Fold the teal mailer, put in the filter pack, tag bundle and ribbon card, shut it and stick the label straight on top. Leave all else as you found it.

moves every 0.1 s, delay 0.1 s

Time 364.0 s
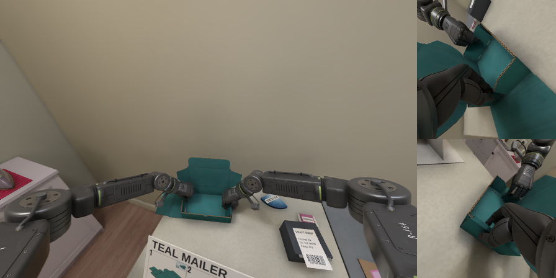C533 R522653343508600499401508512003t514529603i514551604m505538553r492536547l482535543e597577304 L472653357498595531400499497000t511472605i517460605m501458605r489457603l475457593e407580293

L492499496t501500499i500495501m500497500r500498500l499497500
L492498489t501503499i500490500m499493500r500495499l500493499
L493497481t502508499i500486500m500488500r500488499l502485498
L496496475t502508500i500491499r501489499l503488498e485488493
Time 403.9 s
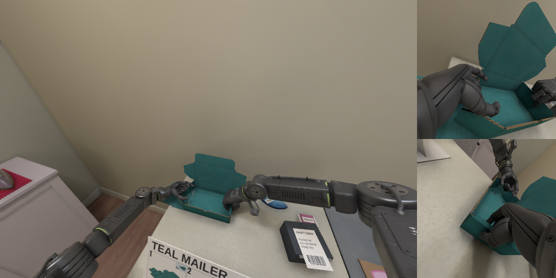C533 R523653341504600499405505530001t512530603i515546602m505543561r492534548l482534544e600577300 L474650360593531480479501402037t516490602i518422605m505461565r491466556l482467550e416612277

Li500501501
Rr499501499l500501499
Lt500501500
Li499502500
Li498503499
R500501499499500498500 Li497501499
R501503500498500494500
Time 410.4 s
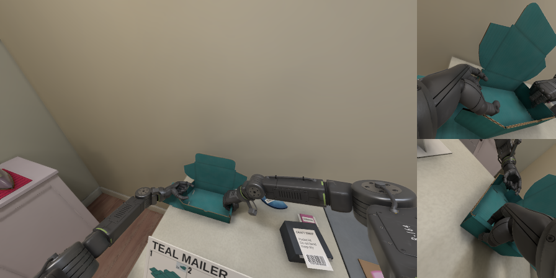C533 R523655342508600499405508529002t512528604i514544602m505542558r492537546l481535543e599578302 L474650360593531480479501402035t517489601i517422605m505461565r491466556l482467550e417612277

R501509499498501497500
R501510499498501497500
R501510499
R502510498498501500500t506535481i504482489m500499499
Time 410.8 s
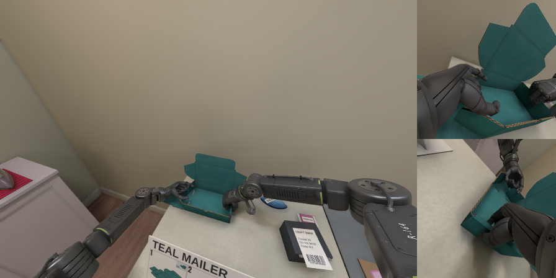C533 R523655343512599498405513529001t512528604i515544602m505541557r492537545l481535543e597577304 L474650360593531480479501402036t517489601i517422605m505461565r491466556l482467550e417612278

hold
hold
R501510498497501497500
R501510499496501493500e488499509
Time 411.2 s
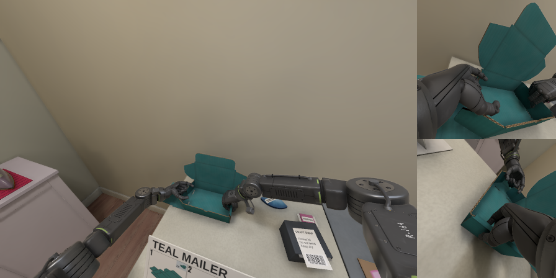C533 R523655343513599497405514529001t512528604i515543601m505541556r492536545l481535542e597577304 L474650360593531480479501402036t517489601i517422605m505461565r491466556l482467550e417612278

R500510499495501489500
R500510499495501488500
R500509499496501491500m500499499
hold
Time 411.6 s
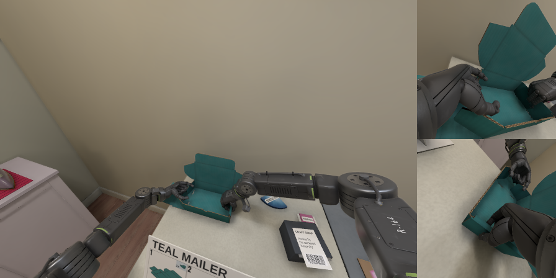C533 R523656343524597493408525529001t512528604i515544601m505540556r492536546l481535543e592576308 L474650360593531480479501402036t517489601i517422605m505461565r491466556l482467550e417612278

hold
hold
R503509498500500503500t505533483i503484491m500499499
R504509498502499507500t504529486i502487494
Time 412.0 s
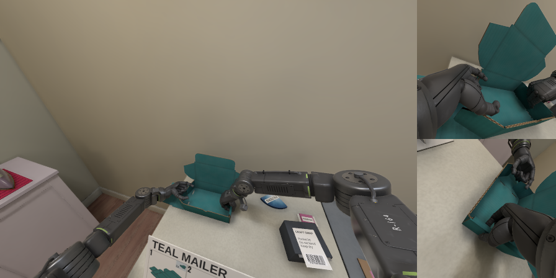C533 R523656343527596492409528530001t512528604i515544601m505540555r492536547l481535543e591576309 L474650360593531480479501402036t517489601i517422605m505461565r491466556l482467550e417612278

R505510498503499511500t504527488i502490496m500499499
R505510498503500511500t503525490i500492497m500499499
R505510498502501509500t503525490i499494497
Rt503525490i500495498
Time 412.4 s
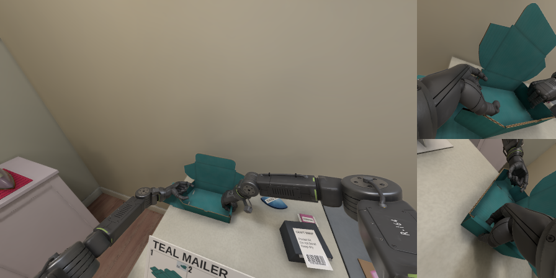C533 R523656343517598496406517529002t512526605i515542601m505539555r492537547l481535543e595577306 L474650360593531480479501402036t517489601i517422605m505461565r491466556l482467550e418612278

R505511498500501503500t503525491i501497499
Rt503524491
hold
R506510498i500498499
hold
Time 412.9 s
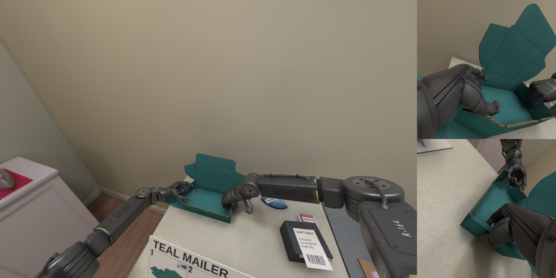C533 R523656343516599497406516529002t512525605i515542600m505539554r492537546l481535543e596577305 L474650360593531480479501402036t517489601i517422605m505461565r491466556l482467550e418612278

Rt502521493i499500500
R506507498500501504500t502519494i499502501
R506503497500501506500t501516495i499504502
R506500497500501507500t501515496i499504502
R505498498501502507500t501514496i499504501
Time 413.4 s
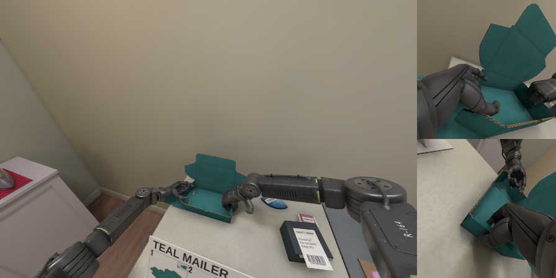C533 R523656343513599497405514528005t512525605i514545602m505539555r492537547l481535543e597577304 L474650360593531480479501402036t517489601i517422605m505461565r491466556l482467550e417612278

R504498498501502506500t502513496i500503501 Li501501500
Ri500503501 Li501501500
Rt501513497 Li501501500
Rt501513497m500499499
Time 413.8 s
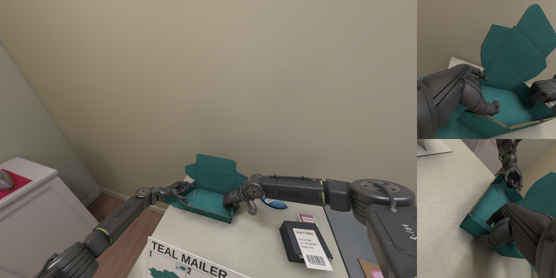C533 R524655342510599497405510530007t512524605i514549603m505540555r492537547l481535543e598577302 L474650360593531480479501402035t517489601i519423605m505461565r491466556l482467550e417612277

Rt502512497 Li499499500
Rr500499501 Li497498500
Li496498500
Rl501499501 L500500499i495498500
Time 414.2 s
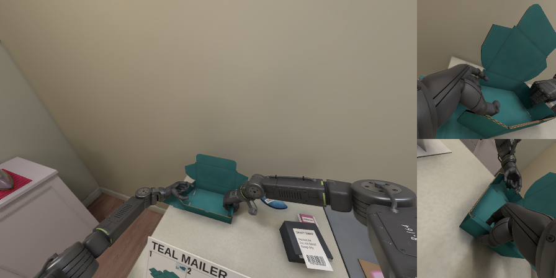C533 R524655342509600497405509530008t512524605i514550604m505540555r492536547l481535543e599577302 L474650360593531480479501402035t517489601i518422606m505461565r491466556l482467550e417612277

Rm500498499
R500500499 Li497500499
Li498499498
L500501499499499500500i499498498
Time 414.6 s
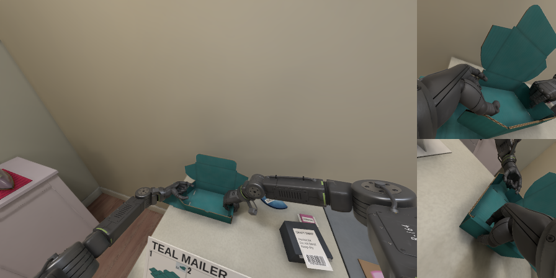C533 R524655342509600497405509530008t512524605i514550604m505540555r492536547l482534543e599577302 L474650360593531480479501402035t517489601i516423605m505461565r491466556l482467550e417612277

L502499498494497501500i501498499
L503498498489494502500
L505496497484492503500i502499501
L505496497483491504500i501501501e480486500
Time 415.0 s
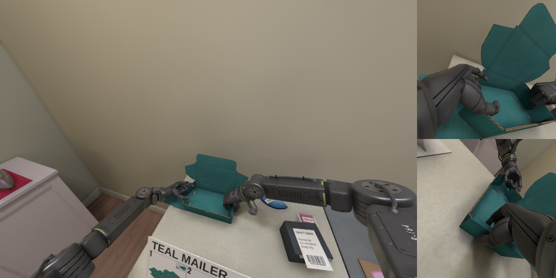C533 R524655342509600497405509530008t512524605i514550604m505540555r492536547l482534543e599577302 L475649360593531482483494402035t517489601i518423605m505461565r491466556l482467550e415612276

L504497497487494503500i499502502e484487502
L502498497i497501501
Li495499500
Li494497499
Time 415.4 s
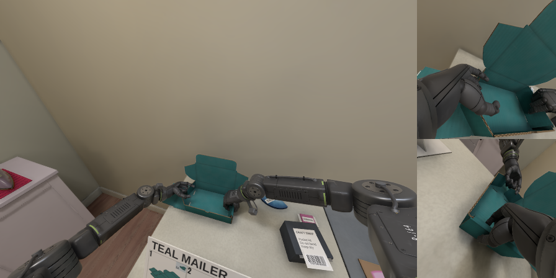C533 R524655342509600497405509530008t512524605i514550604m505539555r492536547l482534543e599577302 L476648359594531484490480402034t517490601i519425607m505461565r491466556l482467550e409608276

Li494496498
Li495494497
Lt499501501i496494497
Lt496510503i498493497
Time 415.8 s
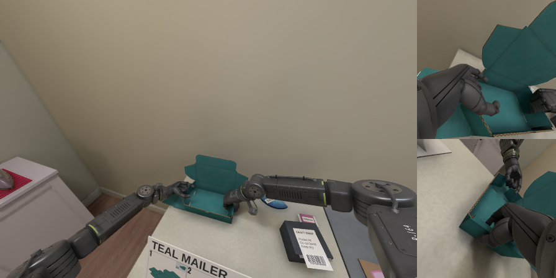C533 R524655342509600497405509530008t512524605i514550604m505539555r492536547l482534543e599577302 L476648359594531484489481402035t517490601i516424605m505461565r491466556l482467550e409608276

Lt496512503i501492498
Lt496518500i502490499
Lt497519496i503493500
Lt497519493i502497500
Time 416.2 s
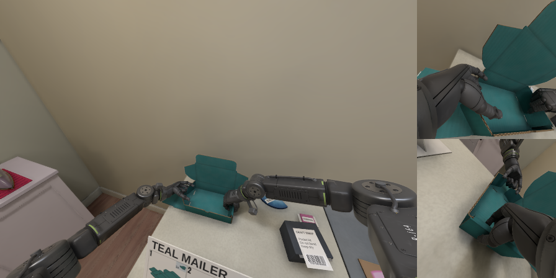C533 R524655342509600497405509530008t512524605i514550604m505539555r492536547l482534543e599577302 L476648359594531484489481402054t512506604i518420605m505461565r491466556l482467550e409608277

Lt498514494i500501501
Li498505502
Li497507502
Li495509501
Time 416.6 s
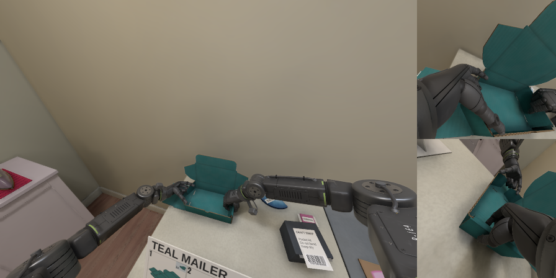C533 R524655342509600497405509530008t512524605i514550604m505539555r492536547l482534543e599577302 L476648359594531484490480403067t510522598i519423606m505461565r491466556l482467550e409608276

Li495507500
Li495500498
Li497494498
Li501493498
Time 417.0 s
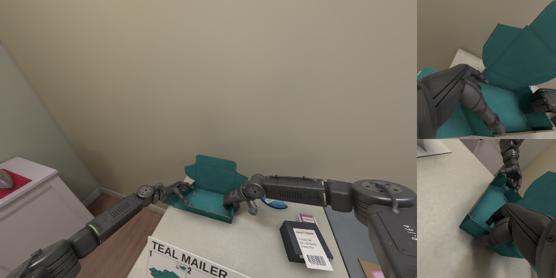C533 R524655342509600498405509530008t512524605i514550604m505539555r492536547l482534543e599577302 L476648359594531484489480403064t510522598i515431606m505461565r491466556l482467550e409608276

Li503490498
Lt500501499
Lt500504497i499489499
Lt500503498i494494500
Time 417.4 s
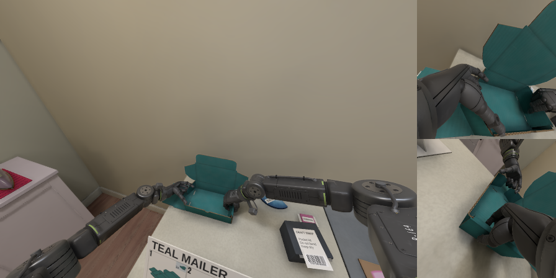C533 R524655342509600497405509530008t512524605i514550604m505539555r492536547l482534543e599577302 L476648359594531484489480402068t510523597i518426605m505460565r491466556l482467550e409608276

Li493497500
Li493498500
Li494499500
Li494498500
Li494496499
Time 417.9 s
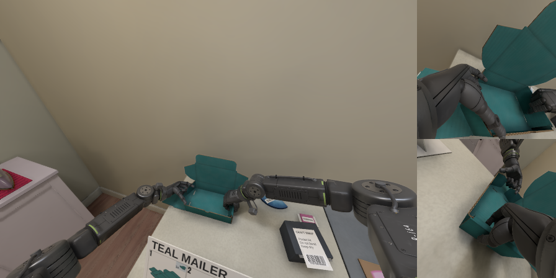C533 R524655342509600497405509530008t512524605i514550604m505539555r492536547l482534543e599577302 L476647359594531484489481402071t510526596i515423606m505461565r491466556l482467550e409608277

Li494493498
Li494491497
Li494490497
Li495490496
Li498497498
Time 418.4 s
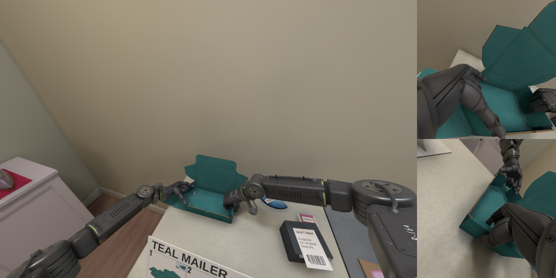C533 R524655342509600497405509530008t512523605i514550604m505539555r492536547l482534543e599577302 L476648359594531484490481402075t510526596i511416604m505461565r491466556l482467550e409608276

Li504505501
Li508512504
Li506509503
Li502503501
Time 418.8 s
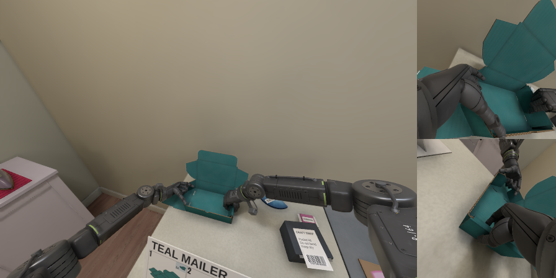C533 R524655342509600497405509530008t512523605i514550604m505539555r492536547l482534543e599577302 L476648359594531483489480403074t510526596i514418605m505461565r491466556l482467550e409608276

L500497499504500499500i499499500
L500492500511500497500i499498500
L500489498516499498500
L499489495518498501500i499499500
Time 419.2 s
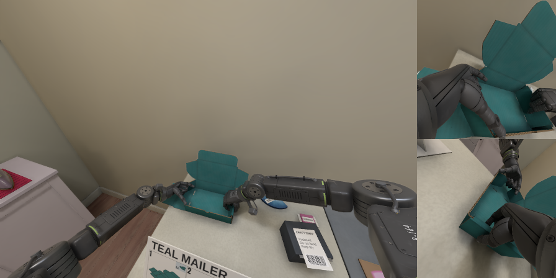C533 R524655342509600498405509530008t512524605i514550604m505539555r492536547l482534543e599577302 L476647359594531485489484402072t510526596i515421606m505461565r491466556l482467550e409609275

L499490491518497506500
L499492489517496509500
L499494490513497508500t500500501
L500496493508498505500
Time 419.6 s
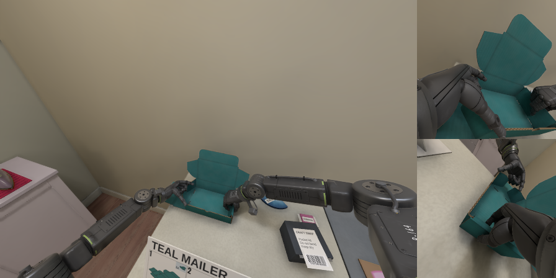C533 R524655342509600498405509530007t512524605i514550604m505539555r492536547l482534543e599577302 L476644357592538494492504400073t510526596i514420606m505461565r491466556l482467550e406611270

Rt501511497 L500498497
Lt499503498
Lt499504497
Li501499500
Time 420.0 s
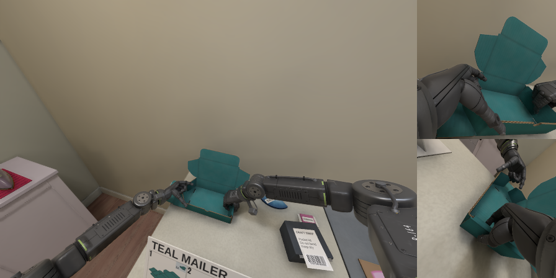C533 R524655342509600497405509530007t512524605i514550604m505539555r492536547l482534543e599577302 L476644356591542499493511401072t510524596i514420606m505461565r491466556l482467550e405611268

Li504488497
Li504488497
Li503490497
Li501493497
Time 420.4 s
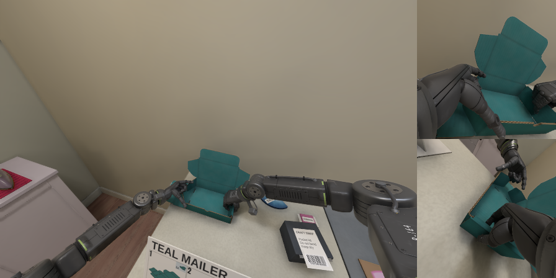C533 R524655342509600497405509530007t512524605i514550604m505539555r492536547l482534543e599577302 L476644356591542499493511401078t509526595i518409603m505461565r491466556l482467550e405611268

hold
hold
Li500499500
hold
hold
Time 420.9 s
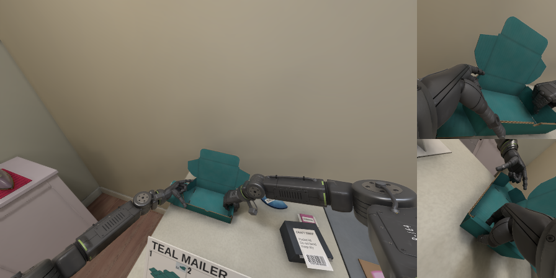C533 R524655342509600497405509530007t512524605i514550604m505539555r492536547l482534543e599577302 L476644356591542499493511401081t509526595i519403601m505461565r491466556l482467550e405611268

hold
L498503502498499498500
L497507505496499495500
L497509505495499495500
L498509503496499497500
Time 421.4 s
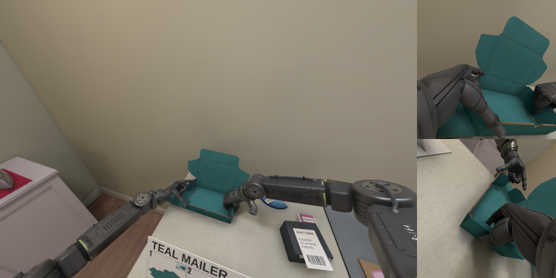C533 R524655342509600497405509530007t512524605i514550604m505539555r492536547l482534543e599577302 L475645357591540498494509401081t509526595i518403601m505461565r491466556l482467550e406612268

L499508500497499499500
L499507499497499500500t501498501
L499506497496500500500t502497503
L499506496495500500500t502496503
